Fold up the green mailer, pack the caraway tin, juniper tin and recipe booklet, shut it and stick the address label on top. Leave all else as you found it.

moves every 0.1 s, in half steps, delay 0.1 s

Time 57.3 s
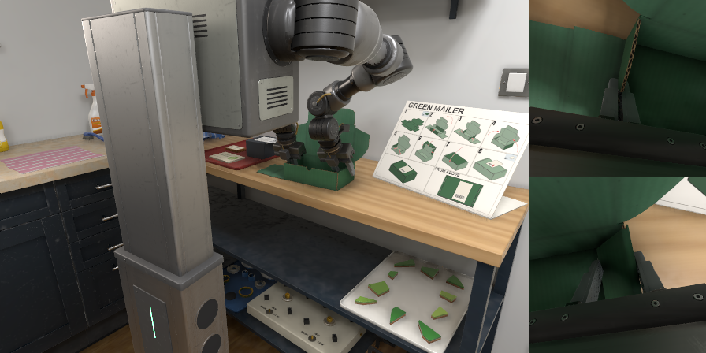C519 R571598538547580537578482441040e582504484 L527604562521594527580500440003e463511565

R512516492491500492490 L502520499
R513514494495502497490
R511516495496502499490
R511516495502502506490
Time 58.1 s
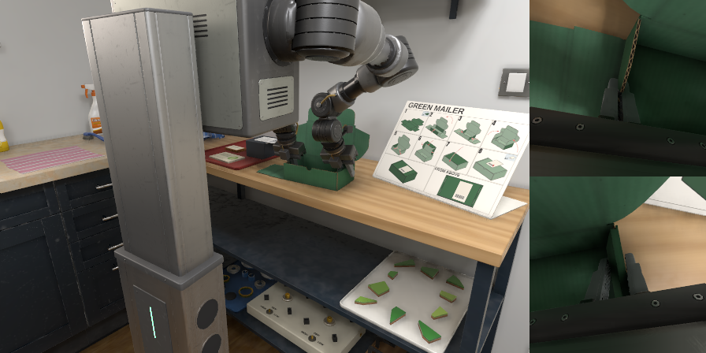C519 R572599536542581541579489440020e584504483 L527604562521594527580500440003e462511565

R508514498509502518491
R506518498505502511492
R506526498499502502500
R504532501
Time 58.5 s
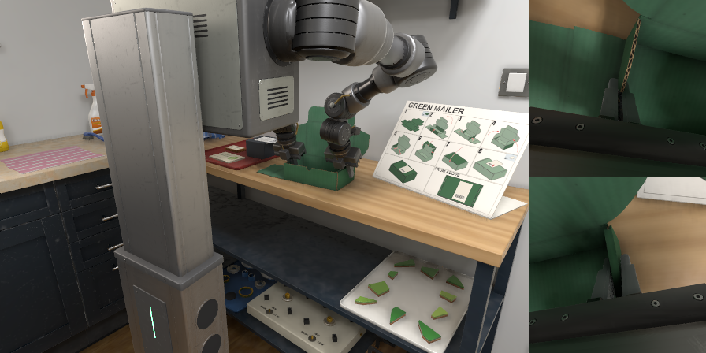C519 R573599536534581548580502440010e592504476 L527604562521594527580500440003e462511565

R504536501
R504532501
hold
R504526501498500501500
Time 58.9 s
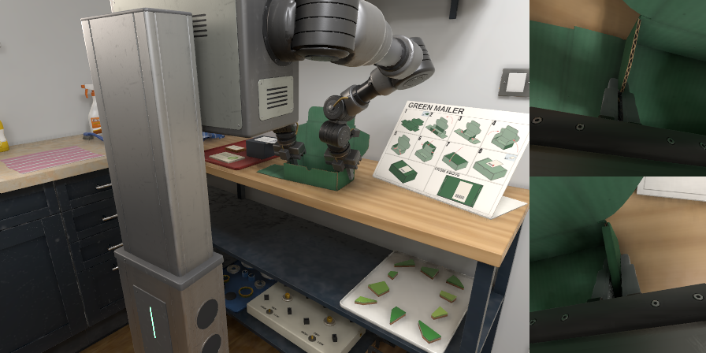C519 R573601536535582546580500440010e591506476 L527604562521594527580500440003e463511565

R504524501
hold
R504526501500500500496 L502516499
R504528501 L502508499
R504532501499500496510 L502506499501500502527
R504534501495500491500 L502504499
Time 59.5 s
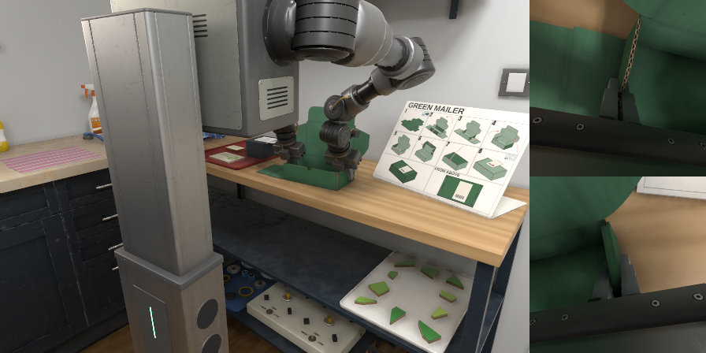C519 R573601536534582545580501439009e592506476 L527604562521594527580500440003e463511565

R506534500493500490508 L498484494
R508532500495502489500 L490446488
R509528502499502488500 L485414484
L483404478e497426518
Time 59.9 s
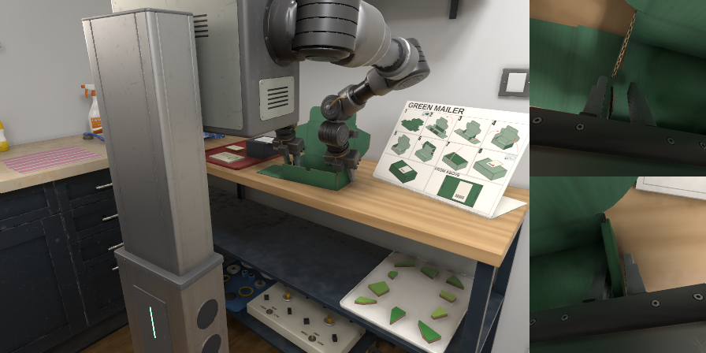C519 R573602535536584540580494440018e589506478 L526597560521594528580500440030e462508566

R505520505509502495497e492512502 L477422507497498488491e457434531
R504508507515502502500 L468450557493496469500
R504502507518504503485 L454476601490494451482
R504502507 L444486618488494443500
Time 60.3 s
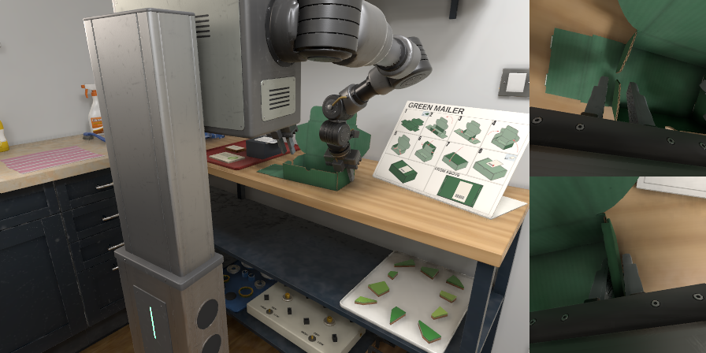C519 R573602535533584542580498440010e589505478 L520584564533591526580488441020e452497572

R504502505510502497500 L435496614487496446494
R505502503510500499500 L429514601484498452500
R506502498511502503500 L431540580483500463495
R508504498510502507500 L440564559484500473500e416544474
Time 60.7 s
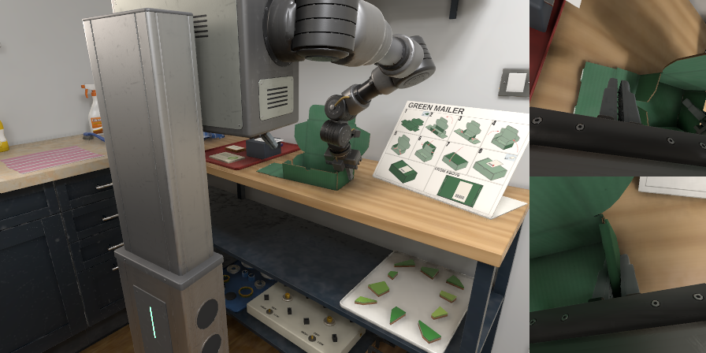C519 R572601536532583546580502440008e592505476 L507585585560578518572456447000e411505575

R506506498509500510500 L459572537488500480500e459542480
R506506498509500510500 L478568519
R504504499510500505500 L493548506498500494500
R504504499507500502500 L500522500499500498500
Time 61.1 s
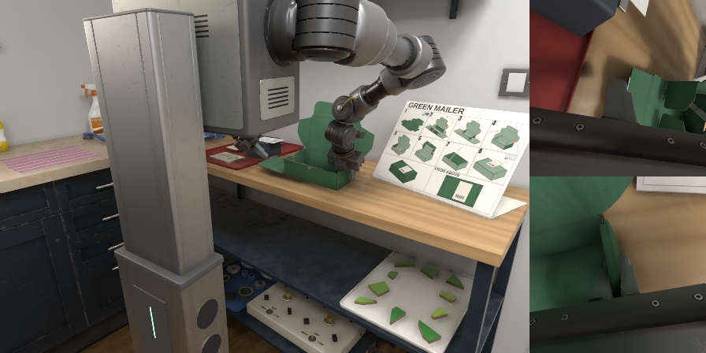C519 R573601536527582550579510439008e596505472 L500598591569572513567445450000e400513571

L500506500
hold
L501502502
L504502499499500498500
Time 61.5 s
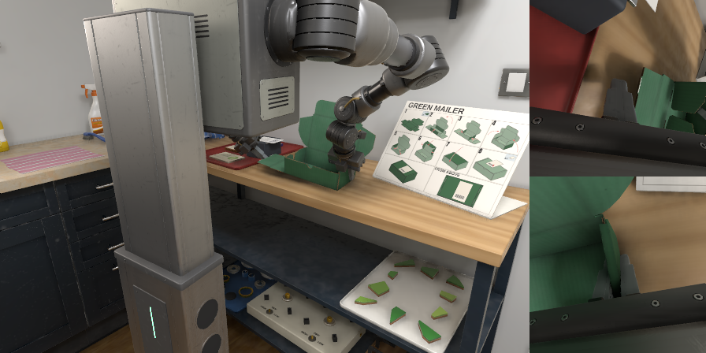C519 R573601536527582551579512440008e597505471 L500599591569571513566444450000e400515571

R502506501 L521502488494502493500
R502508501 L539498476488502489500
R502512501501500496500 L540480474485502485500
R501514502497500490500 L533460478484502482500
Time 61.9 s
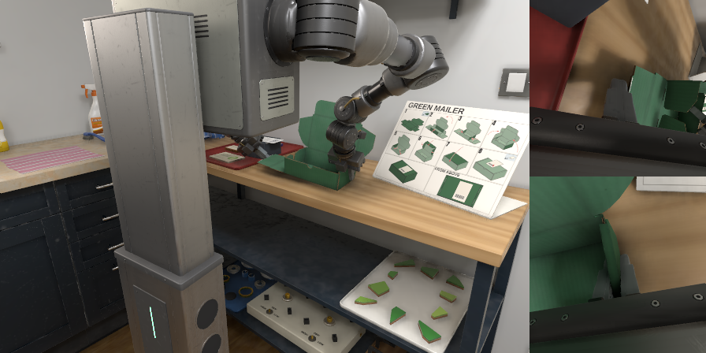C519 R573601536527582550579511440008e597505471 L505599588573568509563439452000e402517570

R499516502496498487500 L536444473484502480500
R497518503498498486500 L539444470484502480510
R499518502499500488500 L546448466487500485507
R499520502501500489500 L552458464491500490520
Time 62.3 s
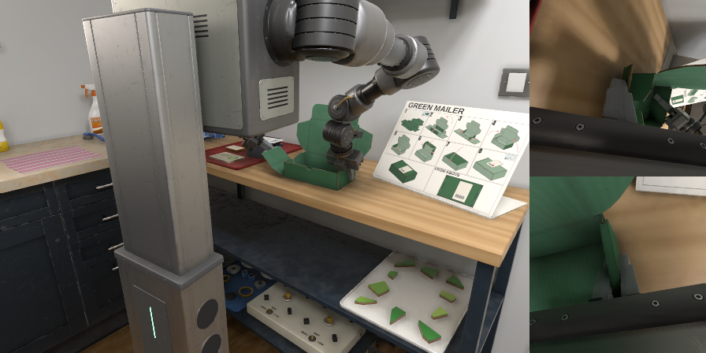C519 R573602536531584545579503439008e594505474 L511588583581559501554426459004e401517570

L557470461494500493500
R501518502507500494500 L557482461496500495536e535506505
L552496462e538510504
L547506468499500498531e540512501
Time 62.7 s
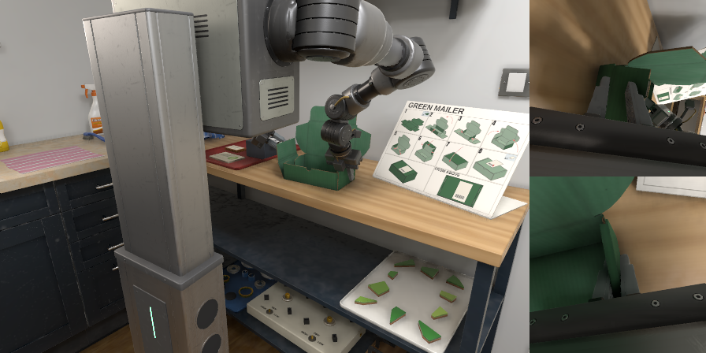C519 R573602536532584543580500439008e591505476 L522583575584555499551423462031e406518571

L538518474501500502500e537514500
L531524479504500507509e537512500
L528524482510500514500
L527522480516500518500
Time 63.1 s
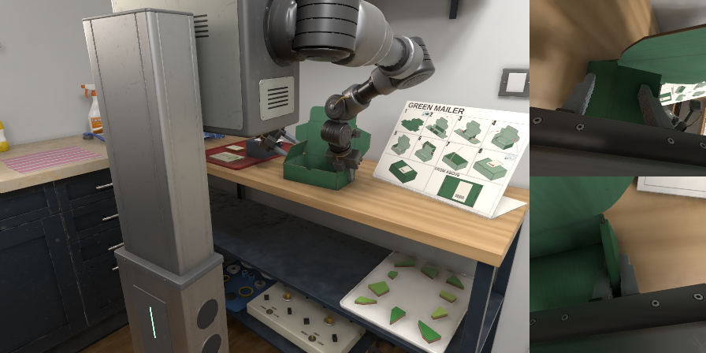C519 R573602536532584543580500440008e591505476 L529586570582557501552424461062e413520571

L527522480520500526500
L526522480526498532496
L521522486537498541500
L512526490545498549494
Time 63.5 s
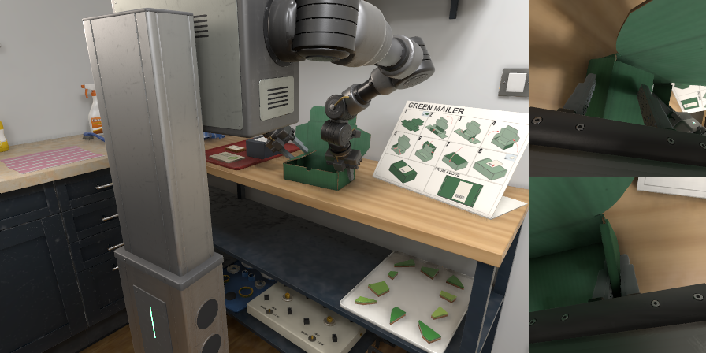C519 R573602536532584543580500440008e591505476 L534589566571570511565442451057e424519572

L507528496549498555500
L502530501552498558496e659470467
L501534504552498558500
L498534507549498557496
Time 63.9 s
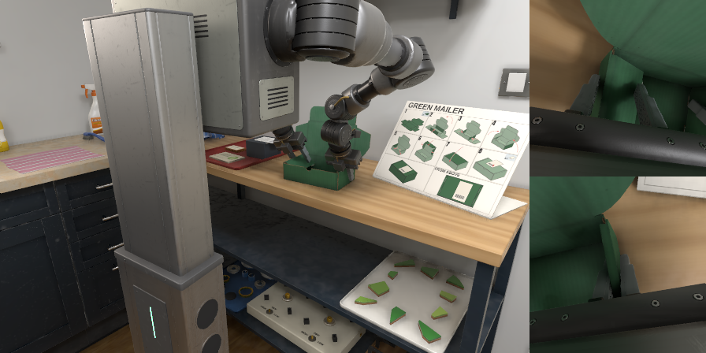C519 R573602536532584543580500440008e591505476 L535594565543582537578486440049e449513569

L492532509538498547500
L485526513527500538487
L485520513515500523500
L491516507505500509490
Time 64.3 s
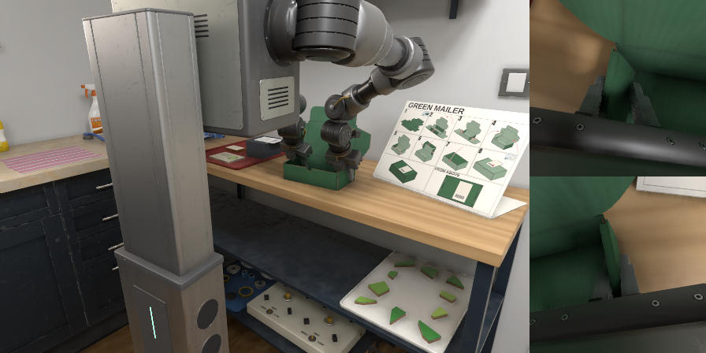C519 R573602536533584543580500439009e591505476 L533599567520579558577524441035e472514558

L493512504501500502490
L497512503499500502490
L498512501499498502490
L502512499499498502490
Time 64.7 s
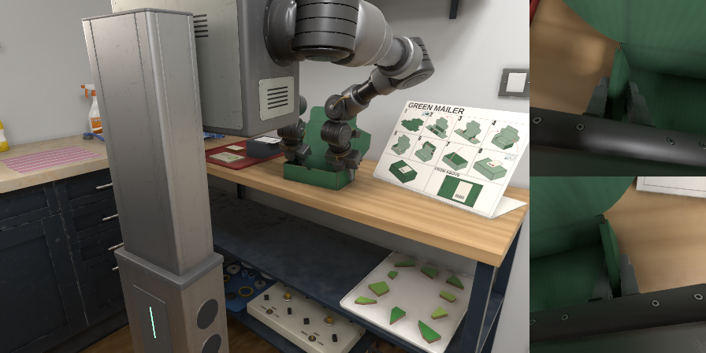C519 R573602536533584543580500439009e591506476 L531599568519579559577525441024e473514557

L503514497499500502490
L505514496499500502490
L507514496499500502490
L507514496498500501491
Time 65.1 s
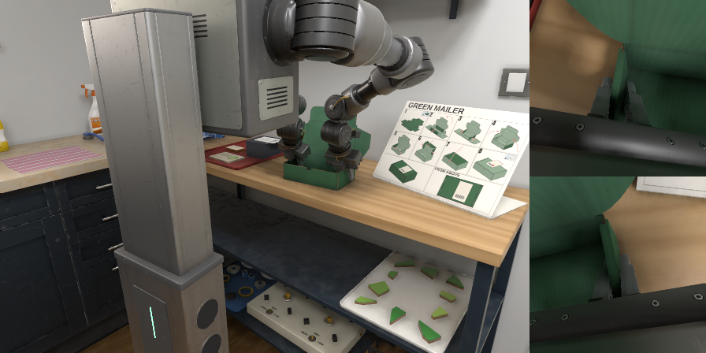C519 R573602536533584543580500439009e591506476 L531599568519579558577525441018e473514557

L505514496495500495491
L505514496488498487500
L503514497484498482500
L504514499482500480492
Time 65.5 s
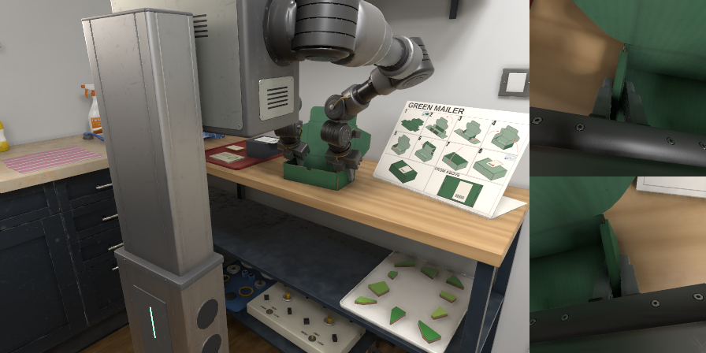C519 R573602536533584543580500439009e591506476 L531599568523580555578519440016e469514560

L504512499484500480493
L504514499487500483500
L504518499
L504526499
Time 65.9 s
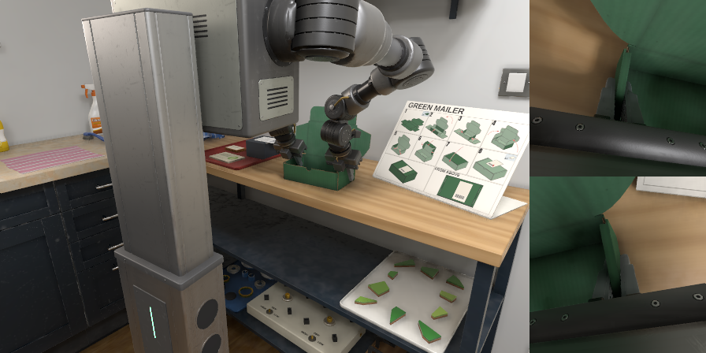C519 R573602536533584543580500439009e591506476 L531599568535582546579500439009e458514566

L504534499499500502496
L504536499
L502536499
hold
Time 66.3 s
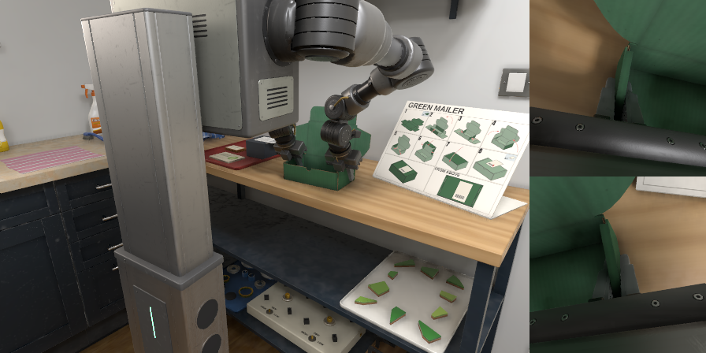C519 R573602536533584543579500439009e591506476 L532600568535581547580501440009e458515565

hold
hold
L502530499498500501504
R501516502 L502534499498500501510
R501510502 L502536499501500504503
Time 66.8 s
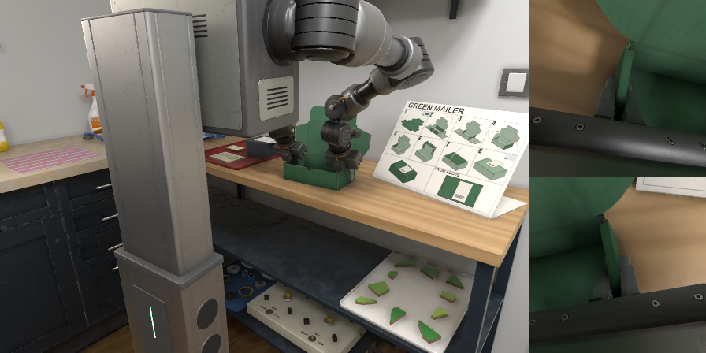C519 R573602536533584543579500439009e591506476 L531601568534582546580500440012e458515565

R501506502507500496510 L501530502508500506500
R501504502507500496509 L502526506512500507500
L500526508514498504505
R502502501
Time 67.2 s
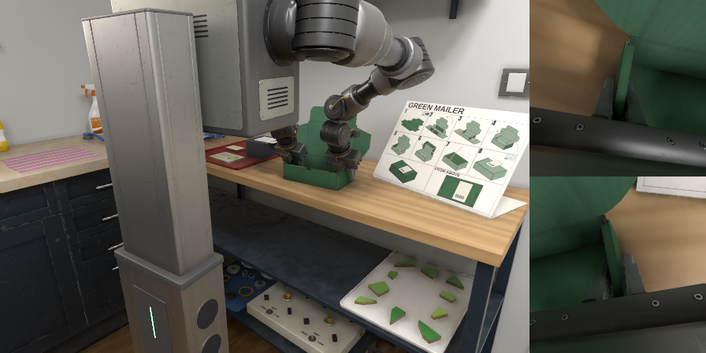C519 R573602536534583544579500439018e591506476 L531603567529584545578506438013e461515564

R500494500 L502522506509496495500
R493468490 L505506505505496488500
R483438476502500499506e505460503 L504488501501496483500
R474418466e503444510 L495458489502498485500e477480515
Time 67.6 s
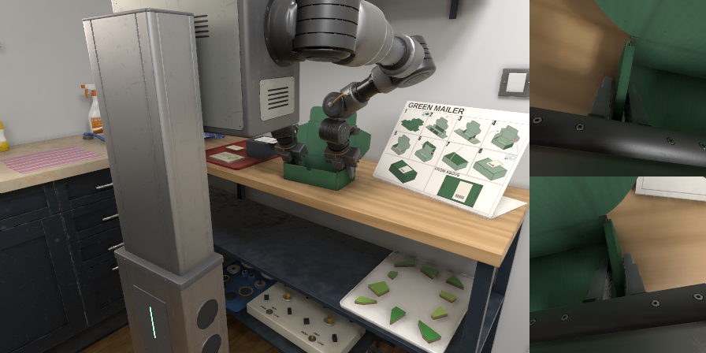C519 R572597534534582545580500439018e592504476 L531602567530584544579504439018e461515564

R470412461499500498506e496438514 L482432474504498491506e490466515
R474414466e488432518 L473414462e501456512
R482426472e481422522 L470410461e515440510
R491454484e484440517 L474416468e531414506
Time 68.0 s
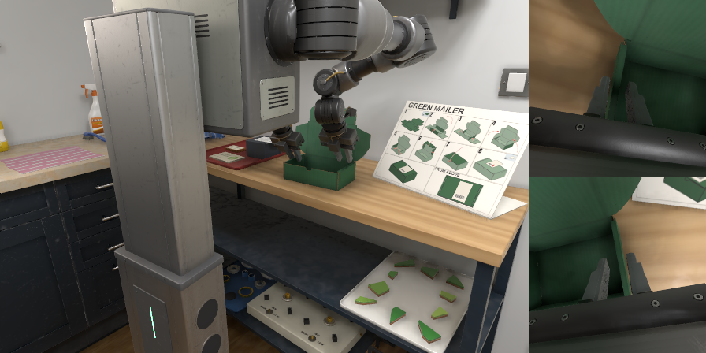C519 R566580528535582546580500440026e592492478 L528589562535582545579500439024e458510567

Re490472509 L481428476e537404500
L488456489e525434499
L495482497501498502503e512470499
hold
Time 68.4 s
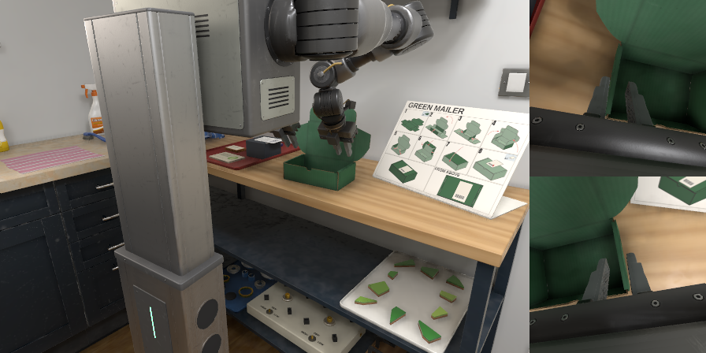C519 R566577526535582545580500440026e590485480 L524577558535582546579500439024e463494567

hold
hold
hold
hold
